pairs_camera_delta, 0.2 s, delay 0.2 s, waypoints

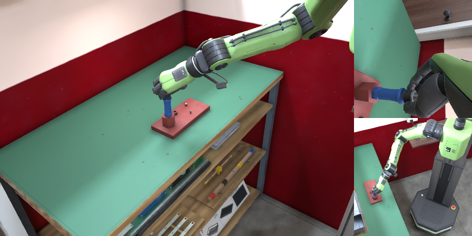R -33 -79 1031, -28 26 93, -89 30 -35, 20, tips 14 28 124, 21 63 125, 4 62 125, -13 56 121. Base. Camera 680, -5 -81 -58

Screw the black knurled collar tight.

position x=-3 y=-3 z=+1 rotation rx=-17.6 ry=+36.9 rz=+24.1 grip=-15 thumb thumb_x=+3 thumb_y=+18 thumb_z=-5 index index_x=-1 index_y=-12 index_z=-4 middle middle_x=+0 middle_y=-5 middle_z=-2 ring ring_x=+0 ring_y=+0 ring_z=+0 | base forward=+0 left=+0 turn_left=+0.0
